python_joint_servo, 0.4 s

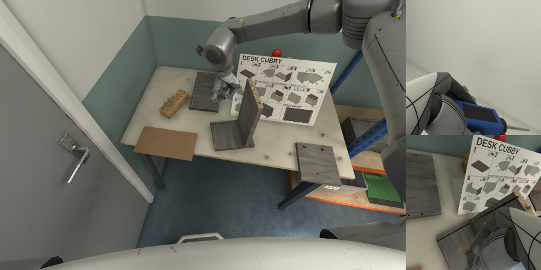R joints 90 39 -104 77 -89 71 -64, 641 -114 1034, -22 32 -92, 44 -81 -39, 0, tips 18 43 122, 20 60 123, 7 48 69, -11 46 61. L joints 142 23 -91 41 -120 78 -146, 726 -33 1750, 62 51 -59, -74 15 -65, 35, tips 14 -24 133, 23 -75 136, 6 -75 136, -12 -67 132. Torso joints 884. Base. Head -5 56. Camera 129 -8 1570, 55 -5 -83, -9 -100 0
right.servo_j([1.578, 0.685, -1.809, 1.343, -1.551, 1.237, -1.115])
right.gripper.move(0.000)
right.move_thumb(0.018, 0.043, 0.122)
right.move_index(0.020, 0.060, 0.123)
right.move_middle(0.007, 0.048, 0.069)
right.move_ring(-0.011, 0.046, 0.061)
left.servo_j([2.479, 0.404, -1.587, 0.717, -2.087, 1.357, -2.548])
left.gripper.move(0.035)
left.move_thumb(0.014, -0.024, 0.133)
left.move_index(0.023, -0.075, 0.136)
left.move_middle(0.006, -0.075, 0.136)
left.move_ring(-0.012, -0.067, 0.132)
torso.move(0.884)
base.move(0.000, 0.000, 0.000)
head.move(-0.089, 0.976)

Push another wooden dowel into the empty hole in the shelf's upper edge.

right.servo_j([1.574, 0.741, -1.713, 1.271, -1.329, 1.348, -1.107])
right.move_thumb(0.019, 0.048, 0.120)
right.move_index(0.020, 0.055, 0.121)
right.move_middle(0.007, 0.048, 0.070)
left.servo_j([2.480, 0.405, -1.586, 0.717, -2.087, 1.358, -2.549])
left.gripper.move(0.020)
left.move_thumb(0.028, -0.083, 0.098)
left.move_index(0.022, -0.039, 0.120)
left.move_middle(0.006, -0.054, 0.128)
left.move_ring(-0.011, -0.061, 0.129)
